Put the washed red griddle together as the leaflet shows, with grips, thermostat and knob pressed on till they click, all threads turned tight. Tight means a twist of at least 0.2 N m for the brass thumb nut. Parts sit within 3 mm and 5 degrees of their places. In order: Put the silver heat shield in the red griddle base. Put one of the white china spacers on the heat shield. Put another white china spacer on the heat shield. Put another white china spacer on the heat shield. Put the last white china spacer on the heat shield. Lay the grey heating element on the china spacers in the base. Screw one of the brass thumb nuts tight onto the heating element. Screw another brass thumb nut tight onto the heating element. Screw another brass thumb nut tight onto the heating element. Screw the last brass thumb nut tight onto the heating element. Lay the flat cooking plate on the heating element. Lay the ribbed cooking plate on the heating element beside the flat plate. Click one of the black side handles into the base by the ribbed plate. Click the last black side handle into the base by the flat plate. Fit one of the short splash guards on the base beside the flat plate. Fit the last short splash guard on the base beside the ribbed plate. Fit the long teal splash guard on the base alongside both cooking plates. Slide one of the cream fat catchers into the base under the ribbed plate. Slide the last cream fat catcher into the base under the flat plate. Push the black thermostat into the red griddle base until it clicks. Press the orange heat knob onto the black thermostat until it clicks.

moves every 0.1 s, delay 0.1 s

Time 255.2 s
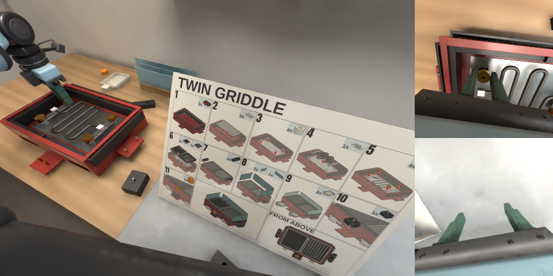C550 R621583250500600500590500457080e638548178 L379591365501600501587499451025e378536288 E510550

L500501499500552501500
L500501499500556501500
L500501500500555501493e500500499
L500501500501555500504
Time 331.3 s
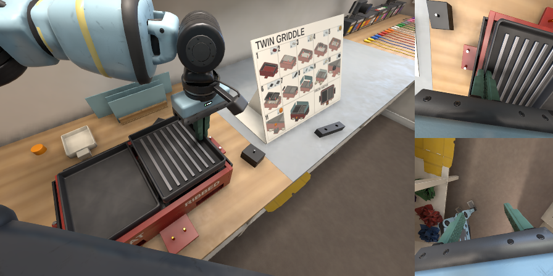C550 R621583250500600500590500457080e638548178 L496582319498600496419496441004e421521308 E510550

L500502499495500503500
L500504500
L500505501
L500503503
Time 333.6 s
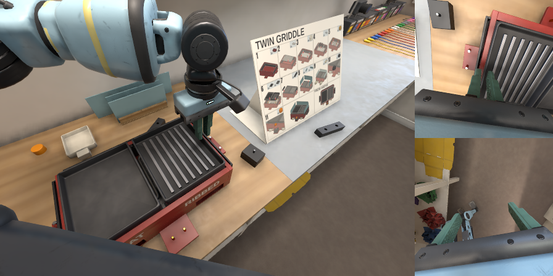C550 R621584253500600500587500451103e639547181 L497580320498600497419497441013e423520308 E510550

R496504527500518500500 L533488498501499500500
R496503528500518500500 L543498503501499499500
R495503528500518500500 L543501512501500499500
R495503528501519500500 L536500521501501498500
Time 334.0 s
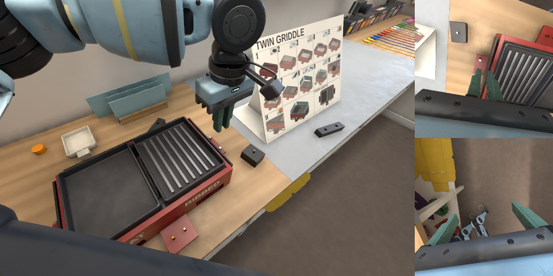C550 R619585264500600500572500430110e643543193 L510574320498600498420497440013e436518308 E510550

R495503528501519500500 L521499524
R494503527500518500500 L508499522501500499500e513501499
R494503527500518500500 L501499514
R495503527500518500500 L500500505
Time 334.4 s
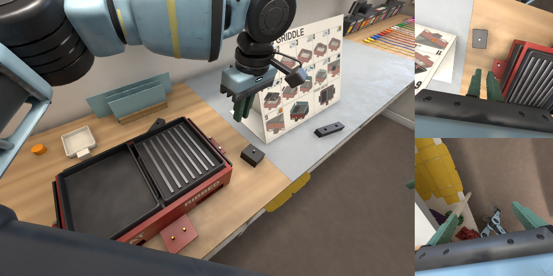C550 R617587277500600500549500413110e644540206 L521574329500600499419499441013e447519308 E510550

R495503528501518500500
R495503528501519500500e498493527
R495503527500519500500e497493526
R495503528500518500500e496495527
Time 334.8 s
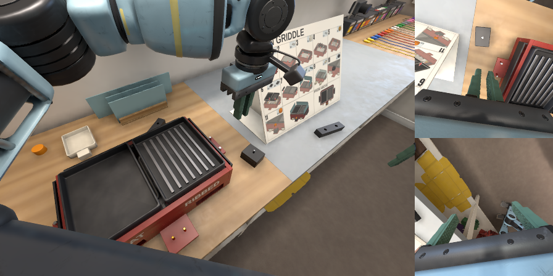C550 R614589289500600500522500403110e643538218 L521574331500600499419500441013e448520308 E510550

R495503528500518500500e495497526
R495502528501518500500e494496525
R495503528501518500500e493496525
R495503527500519500500e492496525
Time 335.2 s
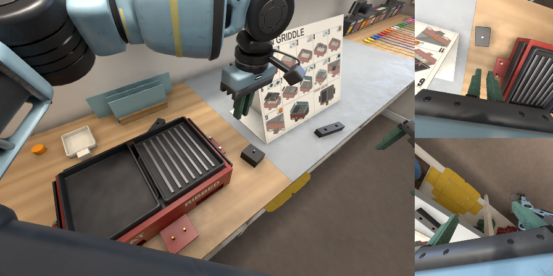C550 R612590301500600500494500400110e640536230 L521574330500600500419500441013e448519308 E510550

R495503528500519500500
R495503528501518500500
R494503527501518500500
R494503527500518500500
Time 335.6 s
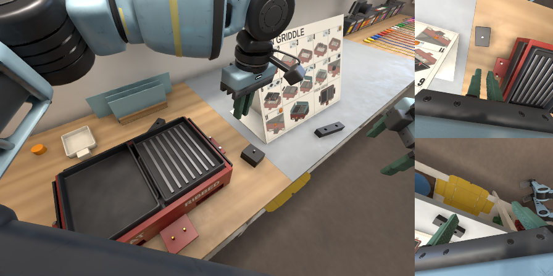C550 R610591313500600500466500406110e636534241 L521574330500600500419500441013e448519308 E510550

R495503528500518500500
R495503528501519500500
R495504527501519500500e485498523
R495503528500518500500
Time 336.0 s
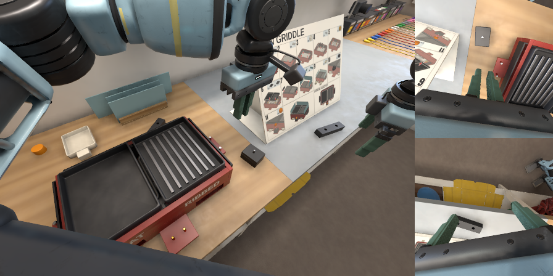C550 R608593326500600500441500419110e630535252 L521574330500600500419500441013e448519308 E510550

R495502528500518500500
R494504528500518500500
R495503527501518500500
R495503526501517500500
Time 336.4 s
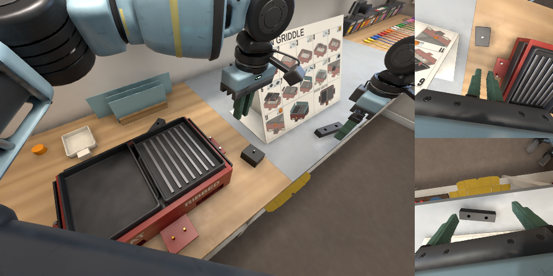C550 R606595338500600499421500439110e622535263 L521574330500600500419500441013e448519308 E510550

R496502521500514500500
R497502516500511500500
R498501511501507500500
R499501507501504500500
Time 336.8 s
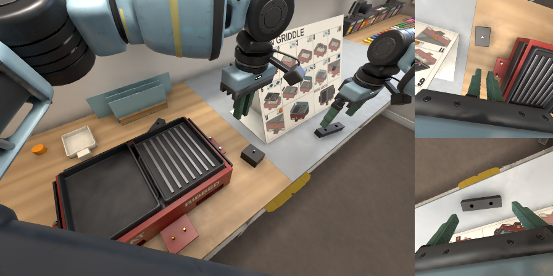C550 R604596347500600499409500458110e613537271 L521574330500600500419500441013e448519308 E510550

R500500503500502500500
R500500501
hold
hold
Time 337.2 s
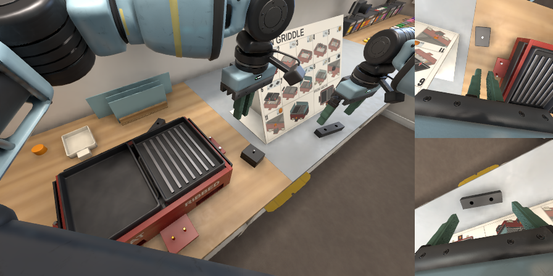C550 R604596349500600500408500462110e611537273 L521574330500600500419500441013e448519308 E510550

R503511497500502499500
R506521494500503499500e507506495
R505523495500503500500e506507495
R503519497e503507498
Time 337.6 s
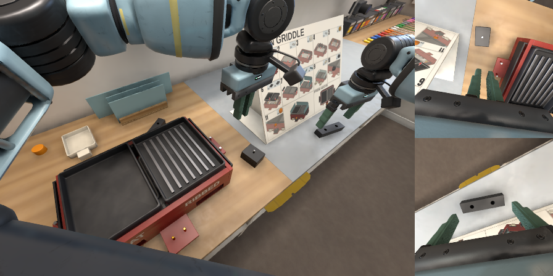C550 R605601348501600500407501464110e613538272 L521574330500600499419500441013e448519308 E510550

R501517499
R500515500
R500509500
R500503500
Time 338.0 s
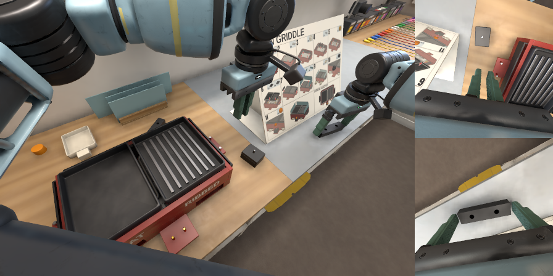C550 R605608347500600500406500466110e613541272 L521573330500600500419500441013e448519308 E510550

hold
R500499500500500500460
R500500500500500500460
R500500500500500500460
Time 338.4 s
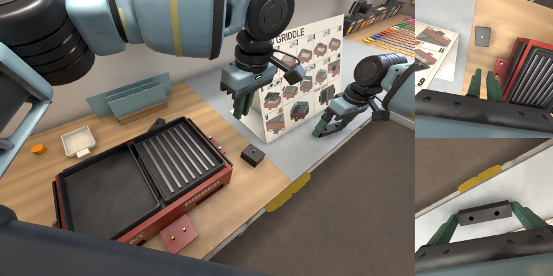C550 R605609347500600500406500465107e613542272 L521573330500600500419500441013e448519308 E510550

R500500500500500500490
R500500500500500500490
R500500500500500500490
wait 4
R497489498500499500500 L487500493
R494478495500496500500 L473500486
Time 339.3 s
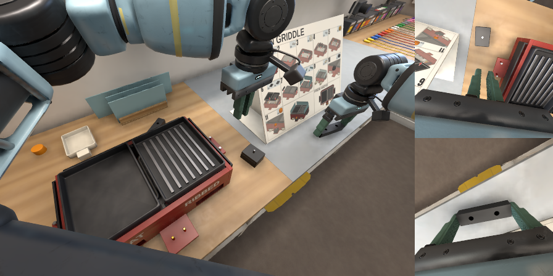C550 R605608347500600500406500465099e613542272 L520574330500600499419500441013e447519308 E510550

R485475489500490500500 L462499482
R477479483500485500500 L456500479e453492497
R473482480500482499500 L453500480500500500500e450493494
R471482481500481500500 L453501482
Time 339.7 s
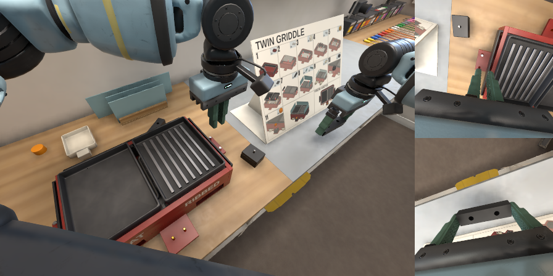C550 R598598342501600500414501450099e617537268 L503574322500600500419500441013e430517308 E510550

R469484481499481500500 L451502485
R467485482499481500500e501488497 L450502489
R466487483499481500500 L449503496
R465487483499482500500 L450505503
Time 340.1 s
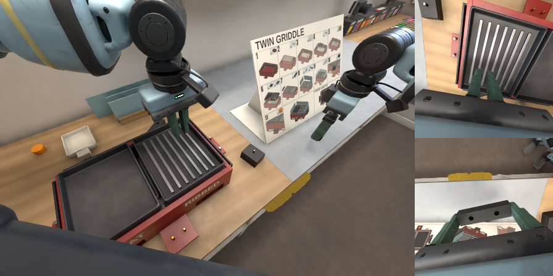C550 R585592334501600500429501429099e619533266 L484574316501600500419501441013e408518303 E510550

R464488484499481500500 L453507514e463509483
R463489486500481500500 L459508525e471507485
R463490487500482500500 L469508536e485509493
R462490487500481500500 L478509544
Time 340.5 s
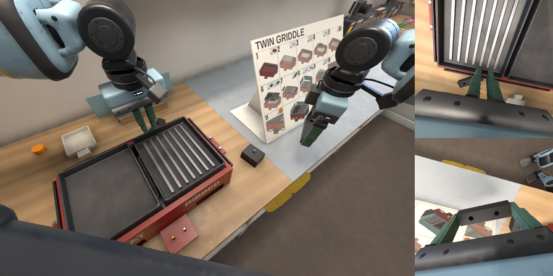C550 R568586327501600500456501410099e617530267 L462578324501600500419500441013e391522296 E510550

R462492489499481500500 L487508548
R461492491499481500500e482493513 L495508550
R461493492500481500500e481494513 L501508550
R461494493500482501500e480495513 L505507546
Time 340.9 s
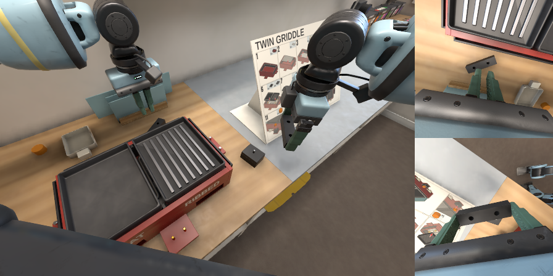C550 R550582322501600500484500401099e610527273 L457581345500600499419500441013e394526299 E510550

R461496494499482500500e476497515 L506505536
R461496497500481500500e474497515 L506502526
R461500498500481500500e474500514 L503503513
R462501501500481501500e472502514
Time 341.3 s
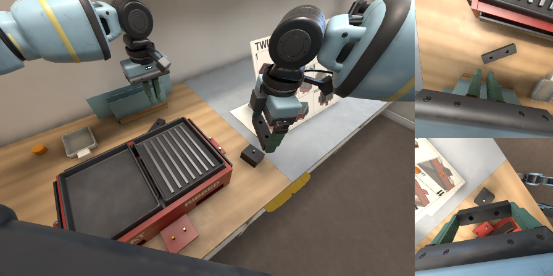C550 R535581321501600500509500400099e599526279 L458584358500600499419500441013e404528304 E510550

R462503503500481500500e469503514
R463505505500482500500e467502513
R465509508500482500500
R467513509500483500500
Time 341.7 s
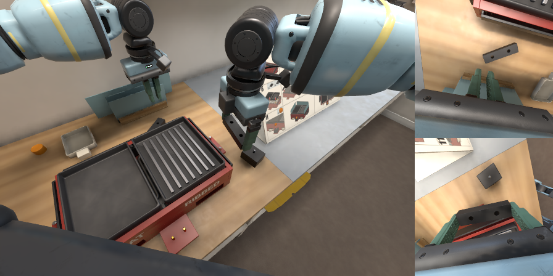C550 R517582322500600500540500408099e586526285 L459583359500600500419500441013e405528304 E510550

R474513508501486500500
R482510507501490501500
R491506504500495501500
hold
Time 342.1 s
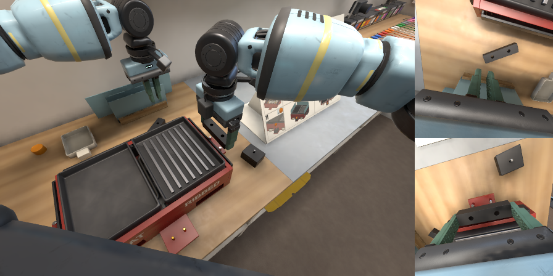C550 R506587325500600500557500418099e574530288 L459583359500600500419500441013e405528304 E510550

hold
hold
hold
R500507501
R500515502
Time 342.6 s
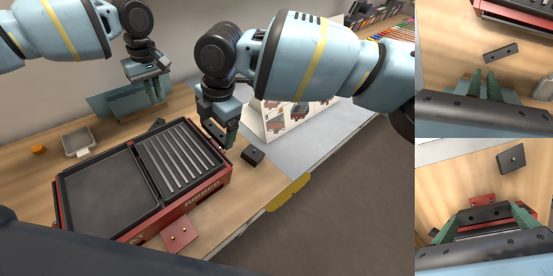C550 R506588325500600500557500418099e574530289 L459583359500600500419500441013e404528304 E510550

R500517503
R500514502501500500500
R500511501
R500508500
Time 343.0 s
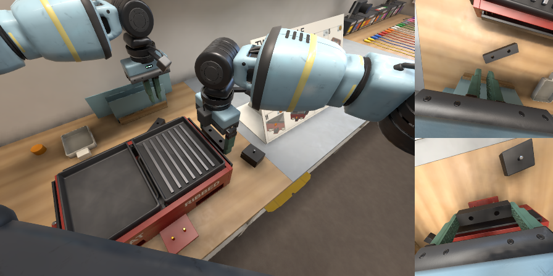C550 R506594326500600501557501418099e573534289 L459583359500600500419500441013e404528304 E510550

R500508500e500502500
R500507500e499499500
R500504500e500501500
Re500500500
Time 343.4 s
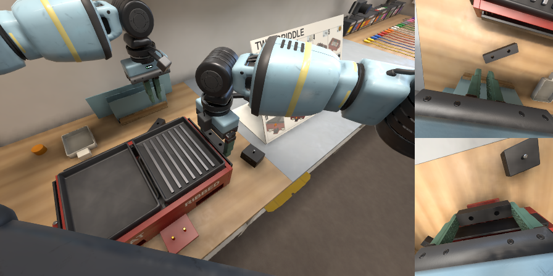C550 R506598326500600501557501418099e573535289 L459584359500600500419500441013e404528304 E510550

hold
hold
R500505500
R500509500
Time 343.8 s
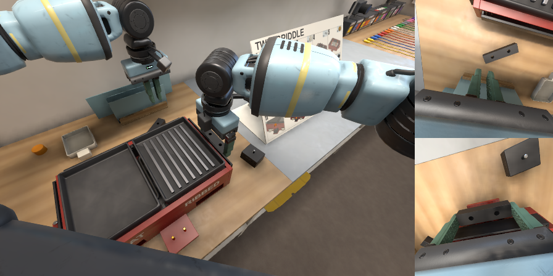C550 R506598326500600501557501418099e573535289 L459584359500600500419500441013e405528305 E510550

R500510500
R500508501
R500509501
R500511500
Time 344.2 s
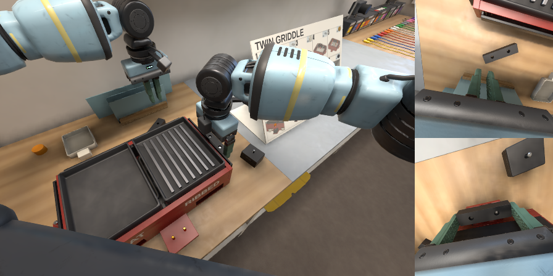C550 R506601327500600501557501418099e573537290 L459584359500600500419500441013e404528305 E510550

R500512500
hold
R500511501
hold
R500510501
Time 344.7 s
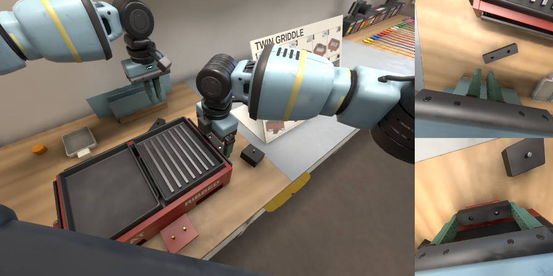C550 R506601327500600500557500418099e573538290 L459584359500600500419500441013e405528305 E510550

R500506501
R500502500
R500500500
R500498500
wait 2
R500500500500500500500 L500500500
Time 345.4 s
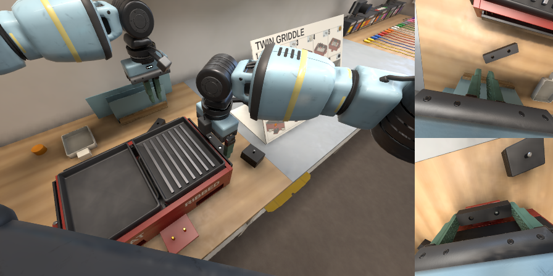C550 R506601326500600500557500418099e573538289 L459584359500600500419500441013e405528304 E510550

hold
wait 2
R500500500500500500511 L499503497500496500540
R500497500 L498507494500491500540
R500485500 L497510492500488500540
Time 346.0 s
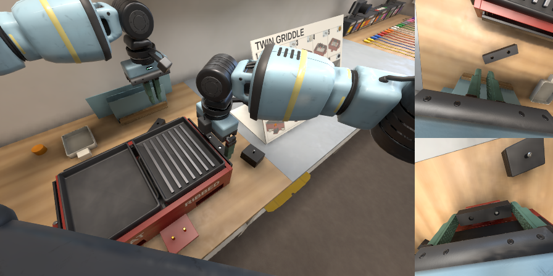C550 R506601326500600500557500418110e573538289 L458584358500600500422500437020e404528304 E510550

R500472500501500500500 L496511490501485500540
R500471500 L496511489501484500540
R500476499 L496511489500484500540
R500487500 L496512489500484500540
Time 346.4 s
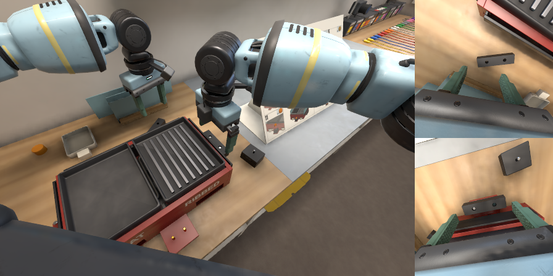C550 R506590326499600501557501418110e574533289 L457589354500600501438500422074e400530303 E510550

L496512489500484500529
L496511490500486500500e492501496
L496510491500487500500e493499496
L498507493500490499500
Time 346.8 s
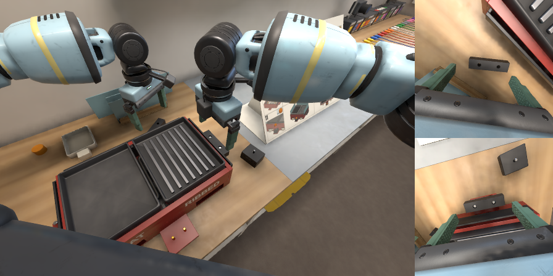C550 R506588326499600501557501418110e573532289 L455594349499600501458501409110e396531301 E510550

L499505495499494500500
L499503498499497500500
L500501500500499500500
hold
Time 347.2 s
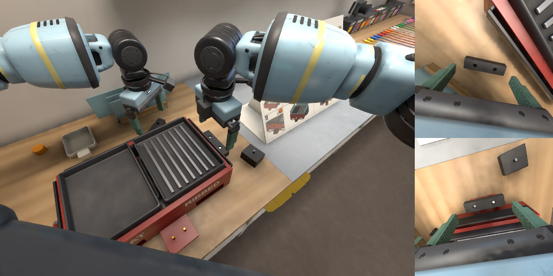C550 R506588326500600501557501418110e573532289 L455596347500600500465500406110e395532300 E510550

hold
L500509499
L500519498500499500500
R500500500 L500521498
L500517499
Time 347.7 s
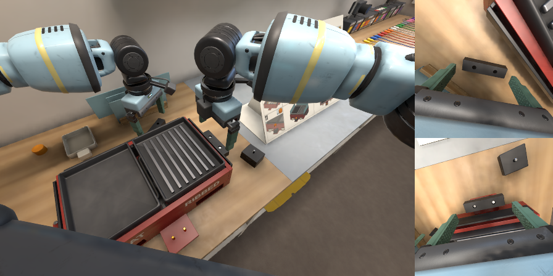C550 R506588326500600501557501418110e573532289 L455600347499600500466500406110e395534301 E510550

L500514499
L500513500
L500508500
hold
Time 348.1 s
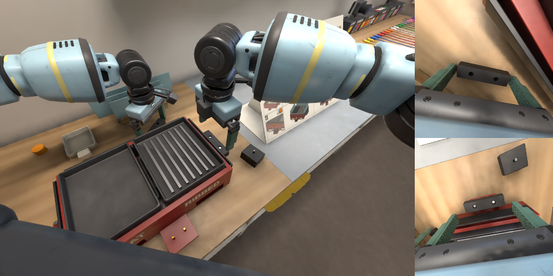C550 R506588326500600501557501418110e573532289 L455607347500600500467500406110e395537301 E510550

hold
L500500500500500500460
L500500500500500500460
L500500500500500500460
L500500500500500500490
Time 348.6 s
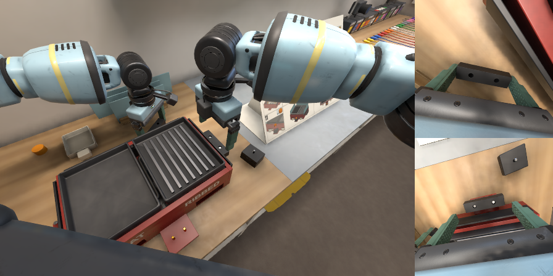C550 R506588326500600501557501418110e573532289 L455608347500600500467500406100e395537301 E510550

L500500500500500500490
L500500500500500500490
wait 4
R514496493 L500489500
R528491485e531490492 L500479500500502500500
R538487479 L501476500500508500500
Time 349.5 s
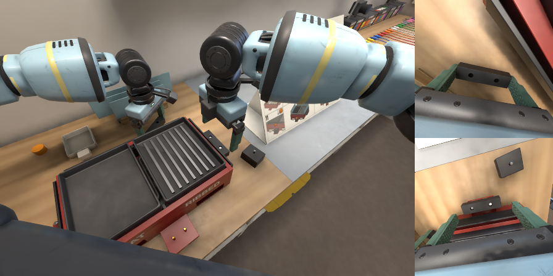C550 R510587324500600501557501418110e577531288 L455605347500600500466500406099e395537301 E510550

R543486475 L500480499500513500500e500489499
R544485473499500499500 L500481500500515500500
R544484472 L500480500499516500500
R542484470 L500480500499515500500
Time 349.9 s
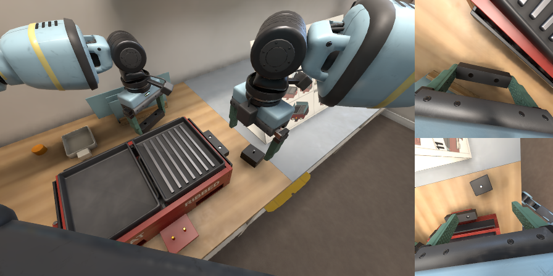C550 R528580313500600501557501418110e595527281 L455595347500600500449500414099e394532300 E510550

R542484468e542492470 L500482500500514500500
R540484467e538491468 L500486500500511500500
R539484466e538495465 L500490500500507501500
R540484467e536499463 L500495500500504501500
